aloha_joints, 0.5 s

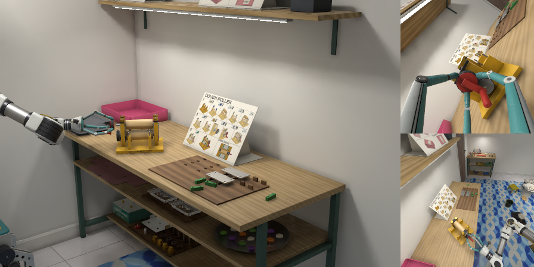R joints 61 55 -96 118 -30 -102 -68, 647 -340 930, 83 -55 -3, -1 4 -100, 50, tips 0 -30 199, 26 16 199, -28 16 199. Torso joints 271. Base. Camera -560 -2626 1663, 59 75 -29, 79 -62 -1
[1.064, 0.956, -1.670, 2.054, -0.516, -1.787, -1.194, 0.28, 0.000, -0.030, 0.199, 0.026, 0.016, 0.199, -0.028, 0.016, 0.199, 0.271, 0.000, 0.000, 0.000]

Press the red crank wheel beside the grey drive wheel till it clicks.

[1.057, 0.958, -1.678, 2.020, -0.550, -1.772, -1.168, 0.20, -0.001, -0.005, 0.192, -0.005, -0.002, 0.187, 0.008, -0.007, 0.184, 0.271, 0.000, 0.000, 0.000]
